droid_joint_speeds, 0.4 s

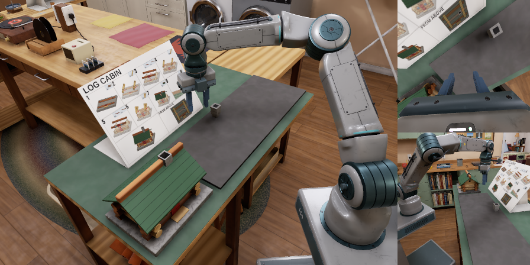R joints -94 -48 -102 86 -47 84 62, 461 -355 162, 0 0 -100, -93 -36 0, 44. Torso joints 455. Camera 457 456 721, 1 -77 -64, -100 4 -6

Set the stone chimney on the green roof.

[0.18, -0.26, 0.01, -0.21, -0.25, 0.08, -1.05, 0.60, 0.000]
